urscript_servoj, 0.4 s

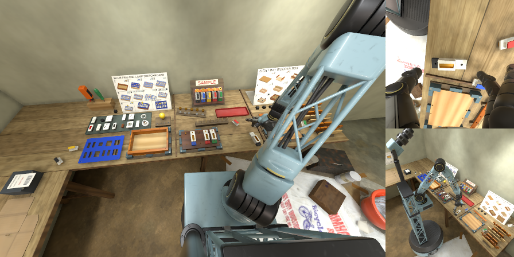R joints 32 29 -4 128 6 23 -55, 470 -287 88, 0 1 -100, 97 24 0, 131, tips 0 -78 176, 30 124 157, 0 76 179, -30 124 157. Torso joints 539. Base. Head -2 56. Camera 11 200 858, 56 -2 -83, -4 -100 0
servoj([0.5537, 0.5131, -0.0706, 2.2301, 0.1070, 0.4032, -0.9609])
rq_move(35)
set_thumb([0.000, -0.078, 0.176])
set_index([0.030, 0.124, 0.157])
set_middle([0.000, 0.076, 0.179])
set_ring([-0.030, 0.124, 0.157])
set_torso([0.539])
set_base([0.000, 0.000, 0.0000])
set_head([-0.0392, 0.9786])

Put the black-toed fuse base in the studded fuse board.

servoj([0.5562, 0.5751, -0.0651, 2.2312, 0.1079, 0.3347, -0.9597])
rq_move(40)
set_thumb([0.000, -0.076, 0.176])
set_index([0.030, 0.124, 0.158])
set_middle([0.000, 0.074, 0.179])
set_ring([-0.030, 0.124, 0.158])
set_base([0.000, 0.000, 0.0001])
